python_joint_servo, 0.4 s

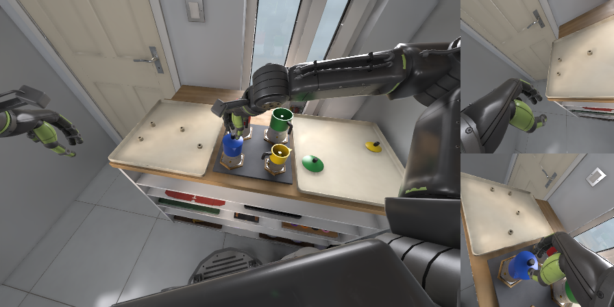R joints 116 43 -108 122 70 -64 71, 459 -102 164, 3 1 -100, 96 27 3, 31, tips 15 24 124, 24 69 126, 6 70 126, -10 40 60, -22 39 55. L joints 103 77 -83 121 73 -82 54, 446 335 204, 1 -1 -100, -99 -17 0, 31, tips 16 -24 124, 23 -69 125, 6 -70 125, -10 -40 66, -21 -39 59. Torso joints 408. Base. Camera 98 -14 502, 62 -13 -77, -20 -98 0
right.servo_j([2.027, 0.756, -1.881, 2.137, 1.217, -1.110, 1.234])
right.gripper.move(0.031)
right.move_thumb(0.015, 0.024, 0.124)
right.move_index(0.024, 0.069, 0.126)
right.move_middle(0.006, 0.070, 0.126)
right.move_ring(-0.010, 0.040, 0.060)
right.move_little(-0.022, 0.039, 0.055)
left.servo_j([1.792, 1.344, -1.444, 2.118, 1.273, -1.439, 0.944])
left.gripper.move(0.031)
left.move_thumb(0.016, -0.024, 0.124)
left.move_index(0.023, -0.069, 0.125)
left.move_middle(0.006, -0.070, 0.125)
left.move_ring(-0.010, -0.040, 0.066)
left.move_little(-0.021, -0.039, 0.059)
torso.move(0.408)
base.move(0.000, 0.000, 0.000)

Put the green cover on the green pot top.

right.servo_j([2.089, 0.944, -1.907, 2.225, 1.244, -1.146, 1.179])
right.gripper.move(0.030)
right.move_thumb(0.015, 0.025, 0.124)
right.move_middle(0.006, 0.071, 0.126)
right.move_ring(-0.010, 0.040, 0.063)
right.move_little(-0.022, 0.039, 0.057)
left.servo_j([1.792, 1.343, -1.444, 2.118, 1.272, -1.440, 0.945])
left.gripper.move(0.030)
left.move_thumb(0.015, -0.024, 0.124)
left.move_ring(-0.010, -0.040, 0.065)
